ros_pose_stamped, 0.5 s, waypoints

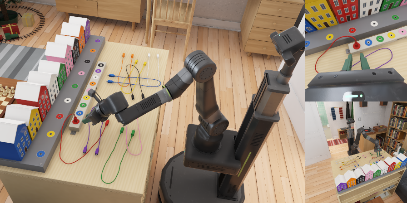R 651 212 949, 65 -14 -75, -22 -97 -1, 24. Base. Camera 299 1066 1962, 6 -71 -70, -99 -15 7
pose: {position: {x: 0.6512, y: 0.2123, z: 0.9495}, orientation: {x: 0.929, y: -0.107, z: 0.353, w: 0.035}}
gripper: {position: 0.0239}
base: {forward: 0.0000, left: 0.0000, turn_left: 0.000}

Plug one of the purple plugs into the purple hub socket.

pose: {position: {x: 0.6120, y: 0.2584, z: 0.9566}, orientation: {x: 0.883, y: -0.455, z: 0.104, w: 0.050}}
base: {forward: -0.0001, left: 0.0000, turn_left: 0.000}
